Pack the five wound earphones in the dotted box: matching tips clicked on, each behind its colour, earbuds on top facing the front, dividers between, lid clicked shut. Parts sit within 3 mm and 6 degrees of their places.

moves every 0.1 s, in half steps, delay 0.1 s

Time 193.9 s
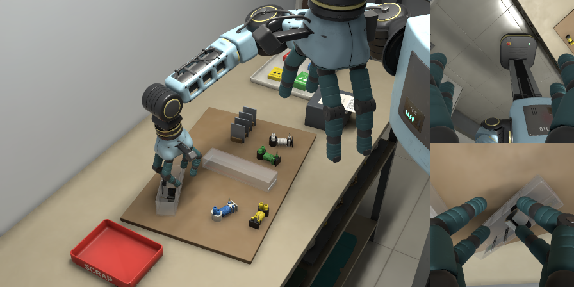C537 R481732525514598510417517447030t519476631i519523631m481523631r481478631e532657564 L531600398500600500469500595112t519566631i519434631m481434631r481566631e598582401

R558496478529600499500
R558496477529600499500
R556496473532598500500
R556494471535598503500e492504484
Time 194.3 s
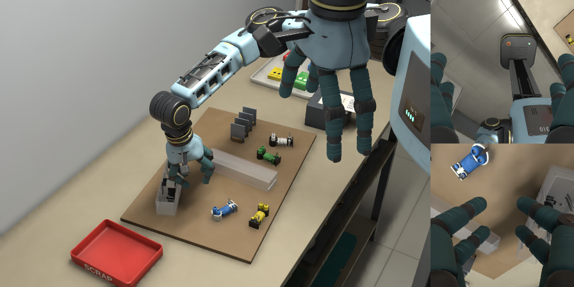C537 R489731522522596515402522501030t519476631i519523631m481523631r481478631e532658563 L531600398500600500469500595112t519566631i519434631m481434631r481566631e598582401

R556494466537600504500e491504480
R556494465540600506500e491504478
R552502466540596506500
R546512468538588506500
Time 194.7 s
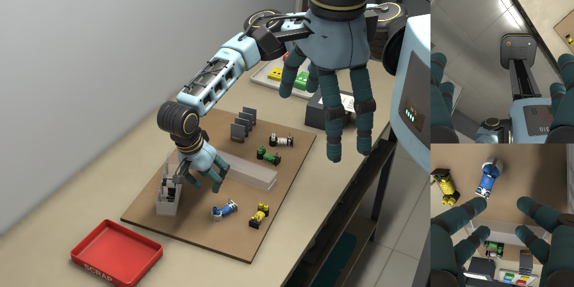C537 R498731517530593520417514555030t519476631i519523631m481523631r481478631e531659561 L531600398500600500469500595112t519566631i519434631m481434631r481566631e598582401

R536532475529568505500
R524552484520546504500
R516558491511526503500
R509550495
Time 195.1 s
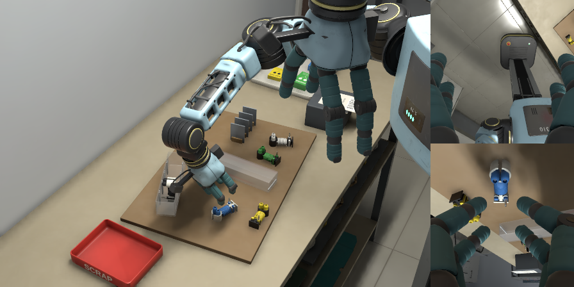C537 R503736513535591523442502582030t519476631i519523631m481523631r481478631e530662557 L531600398500600500469500595112t519566631i519434631m481434631r481566631e598582401

R506534498
hold
hold
hold
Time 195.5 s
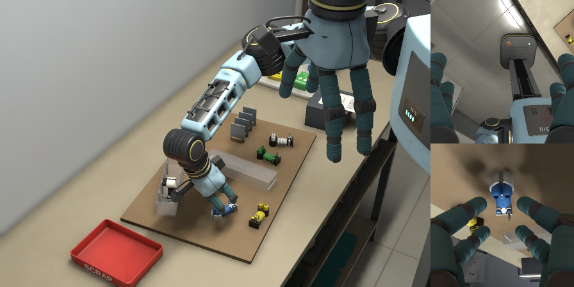C537 R504742513536590523445500584030t519476631i519523631m481523631r481478631e531665555 L531600398500600500469500595112t519566631i519434631m481434631r481566631e598582401

hold
R503506501500494500500
R502514499500490500500
R504526499498490501500
R504534499499490503500
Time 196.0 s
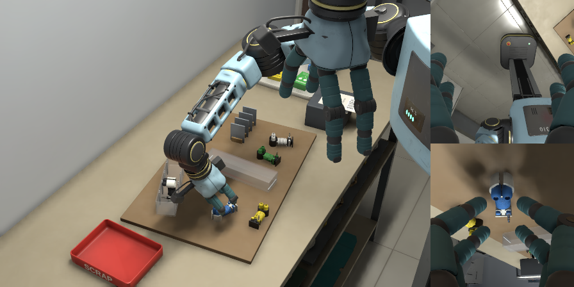C537 R504743513535590524443500582030t519476631i519523631m481523631r481478631e531666554 L531600398500600500469500595112t519566631i519434631m481434631r481566631e598582401

R504534499
R502528499
R503518501
R503508501500500500500
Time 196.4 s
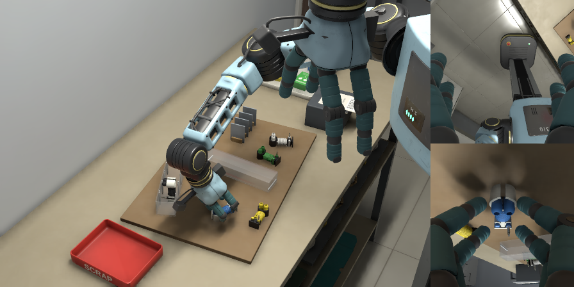C537 R504748513534591525440500580030t519476631i519523631m481523631r481478631e531668553 L531600398500600500469500595112t519566631i519434631m481434631r481566631e598582401

hold
R502500499
hold
hold
Rt500504500i500496500m500496500r500503501
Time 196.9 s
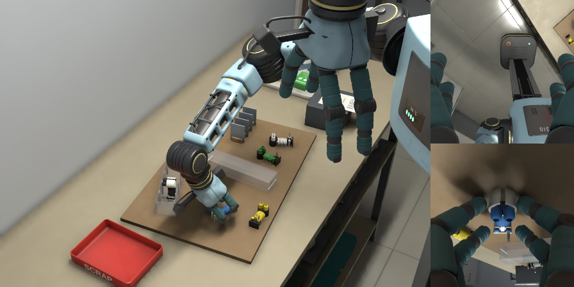C537 R504749513534591525440500580030t519476631i519523631m481523631r481478631e531668552 L531600398500600500469500595112t519566631i519434631m481434631r481566631e598582401

Rt500501500i500498500m500497499r500501500
Rt500504500i500497500m500497500r500503500
Rt500501500m500498500
R503496501m500498500
R504490501i500498500
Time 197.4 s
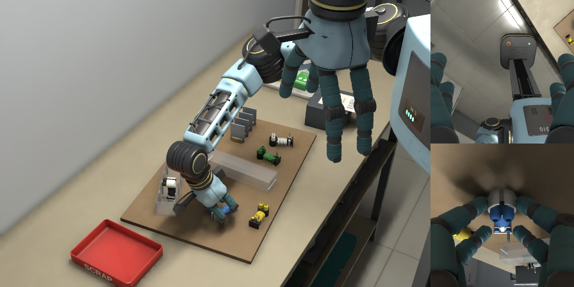C537 R504749513534591525440500580026t519479631i519521631m481520631r481480631e531668552 L531600398500600500469500595112t519566631i519434631m481434631r481566631e598582401

R508482504
R513470508496500506500t500502500m500499500r500501500
R522460514492500513500i500497499e513470557
R530460521479500530500
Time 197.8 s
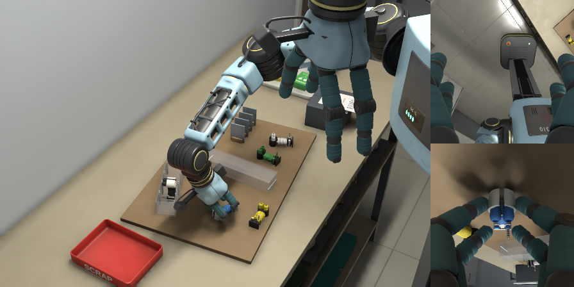C537 R505747513533591525440500580026t519479631i519521632m481519631r481481631e531667554 L531600398500600500469500595112t519566631i519434631m481434631r481566631e598582401

R539466529465500547500
R543480534451500563500
R545490534444500571500
R546494531446500566500i500498500
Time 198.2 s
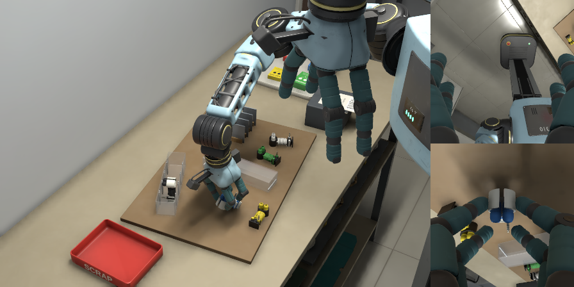C537 R509742517512599511440499580025t519479632i519520631m481518631r481481631e539661573 L531600398500600500469500595112t519566631i519434631m481434631r481566631e599582401

R549494526458500552500
R549492526481500519500
R546490525505500490500t500501499i500498499
R537492521520500470500r500499500
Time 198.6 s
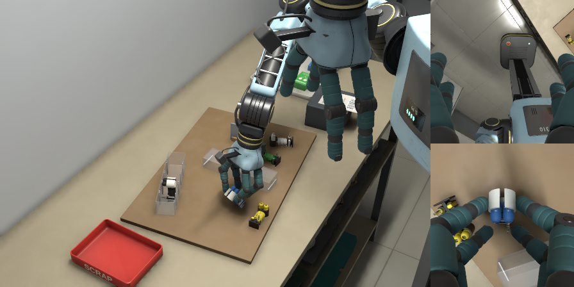C537 R515742521482597487440499580025t519479632i519521632m481518631r481481631e555653589 L531600398500600500469500595112t519566631i519434631m481434631r481566631e598582401

R525492517527498466500
R516494509520498472500r500500499
Rr500501500
hold
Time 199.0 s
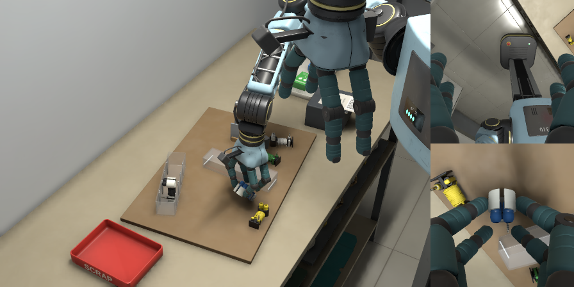C537 R520741525496600498440500580025t519479631i519521631m481518631r481481631e554654588 L531600398500600500469500595112t519566631i519434631m481434631r481566631e598582401

hold
hold
hold
R496498495
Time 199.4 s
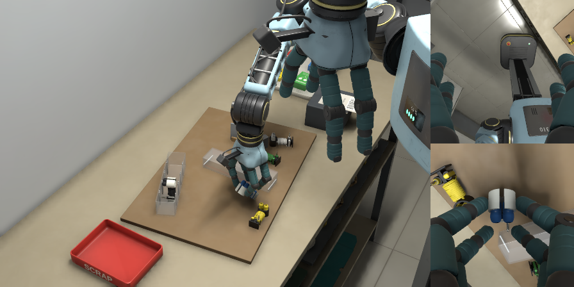C537 R520740525500600500440500580025t519479631i519521631m481518631r481482631e553655587 L531600398500600500469500595112t519566631i519434631m481434631r481566631e598582401

R488498489
R473498477501500497500
R460500469506500494500
R451500461515500482500e434528434
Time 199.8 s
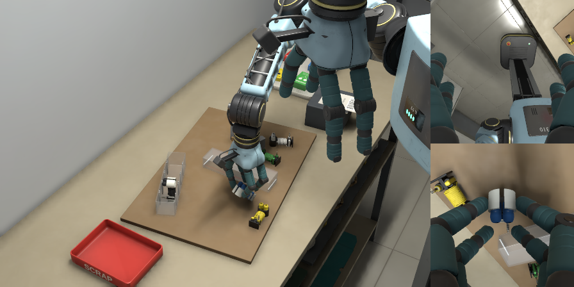C537 R518741523501600500440500580025t519479631i519521631m481518631r481482631e551655586 L531600398500600500469500595112t519566631i519434631m481434631r481566631e598582401

R448504458525500468500
R450510458533500460500
R453516461534500455500
R461524466530500463500
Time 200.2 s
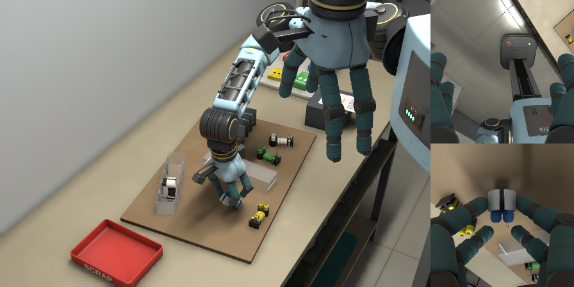C537 R510742517518598513440500580025t519479631i519521631m481518631r481482631e540661574 L531600398500600500469500595112t519566631i519434631m481434631r481566631e598582401

R472528472522500472500
R480530479513500483500
R489528485508500491500
R493522492
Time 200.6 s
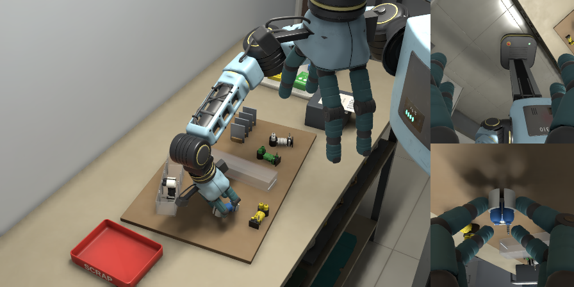C537 R505746513533591524440501580025t519479631i519521631m481518631r481482631e532666556 L531600398500600500469500595112t519566631i519434631m481434631r481566631e599582401

R497516497
hold
hold
hold
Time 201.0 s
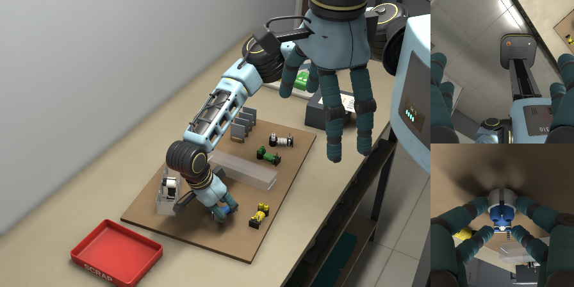C537 R504749513534590525440500580025t519479631i519521631m481518631r481482631e531668552 L531600398500600500469500595112t519566631i519434631m481434631r481566631e598582401

hold
R502498499t500501500
Ri500499500
Rt500499500i500501500m500501500r500499500
Rt500497500i500503500m500503500r500497500
hold
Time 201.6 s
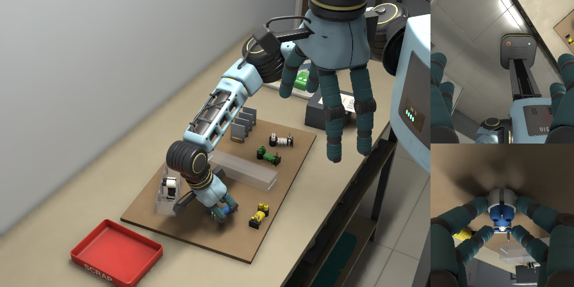C537 R504749513534591525440500580027t519479631i519521631m481519631r481482631e531668552 L531600398500600500469500595112t519566631i519434631m481434631r481566631e598582401

Rm500503500r500497500
Rt500501500m500503500r500497500
Rt500501500
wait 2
Rt500501500i500498500m500498500r500502500
R504500501r500502500
hold
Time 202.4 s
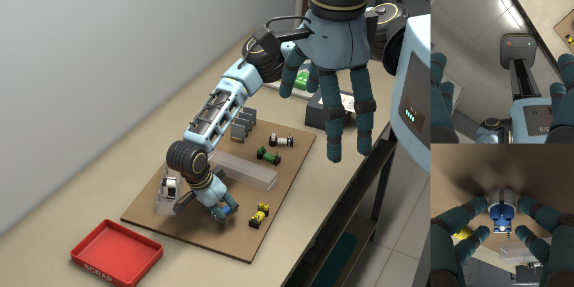C537 R504749513534591525440500580030t519477631i519523631m481523631r481477631e531668552 L531600398500600500469500595112t519566631i519434631m481434631r481566631e598582401

Rt500501500i500498500m500498500
R504492501r500501500
R507482502t500501500r500501500
R513468508496500506500i500498500m500499500
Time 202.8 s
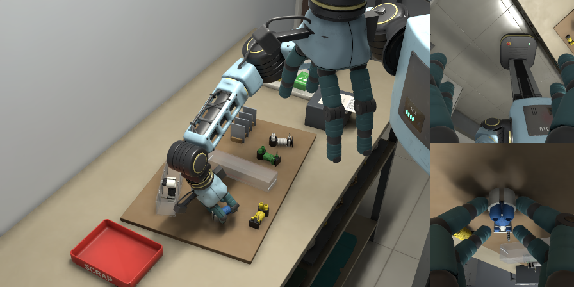C537 R504749513534591525440500580027t519478631i519521631m481520631r481479631e531668553 L531600398500600500469500595112t519566631i519434631m481434631r481566631e598582401

R522460514492500513500t500501500r500501500
R531460523479500530500m500499500r500501500
R539468529465502547500t500502500
R542480532452502565500m500499500r500501500
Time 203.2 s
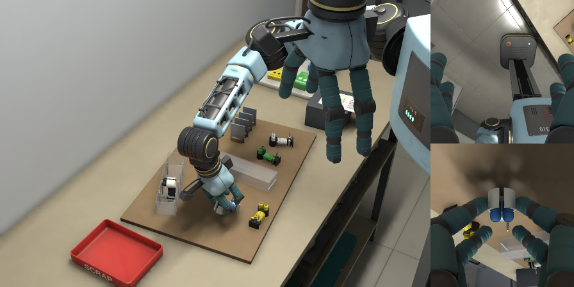C537 R507743515524595520440499580026t519479631i519521631m481519631r481480631e533665561 L531600398500600500469500595112t519566631i519434631m481434631r481566631e598582401

R544488532444500571500i500498499
R547494528446500566500
R549494528458498552500
R549492526481498519500
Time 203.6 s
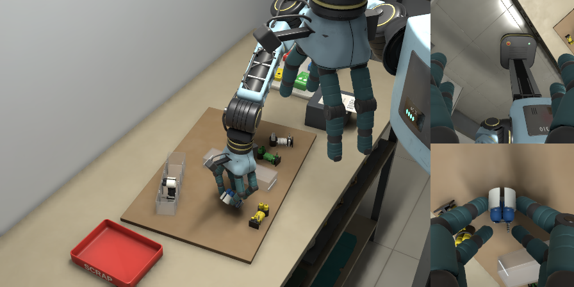C537 R512742520488599493441499581025t519479631i519521631m481519631r481481631e549657584 L531600398500600500469500595112t519566631i519434631m481434631r481566631e598582401

R547492527505498490500
R537492521520500470500
R527492516526500464500
R516494509520500472500
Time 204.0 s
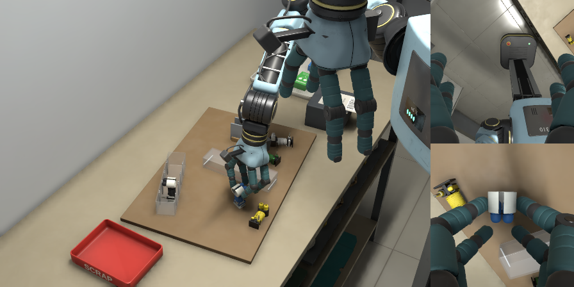C537 R519741524490599493440500580025t519479631i519521631m481519631r481481631e556653590 L531600398500600500469500595112t519566631i519434631m481434631r481566631e598583401

hold
hold
hold
hold
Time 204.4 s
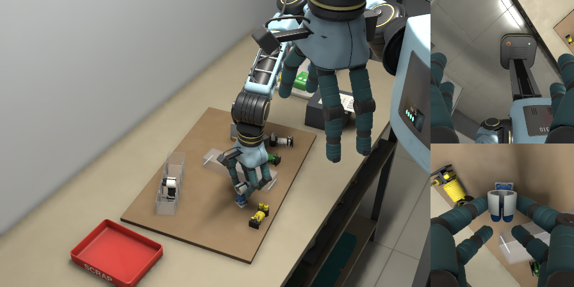C537 R521740525500600500440500580025t519479631i519521631m481519631r481481631e553655587 L531600398500600500469500595112t519566631i519434631m481434631r481566631e598582401

hold
R502494499t500502499i500496499m500498499r500502499
R502488499t500503499i500495499m500496499r500504499
R502472499t500504499i500494499
